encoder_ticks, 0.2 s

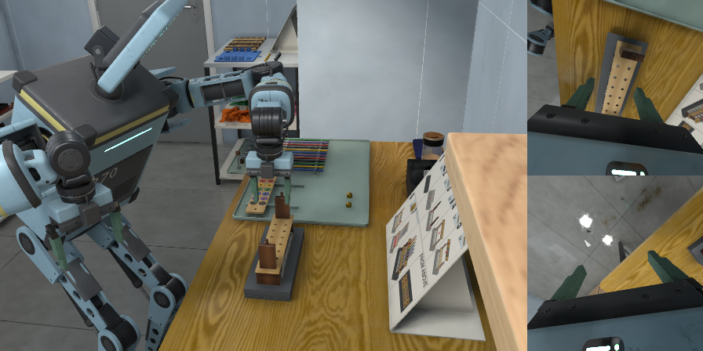R joints 140 74 -86 129 -73 103 -108, 379 -329 233, 0 0 -100, 25 97 0, 110. L joints 134 28 -97 95 100 -87 -3, 533 113 164, 0 0 -100, 94 35 0, 70. Torso joints 322. Base. Camera 1135 -871 804, -48 76 -45, 86 51 -5
3646,2890,1068,3514,1219,3217,815,110,3572,2366,943,3128,3180,1054,2009,70,322,0,0,2048

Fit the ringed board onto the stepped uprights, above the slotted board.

3647,2889,1069,3514,1220,3218,816,110,3605,2452,953,3221,3205,1027,2018,70,322,0,0,2048
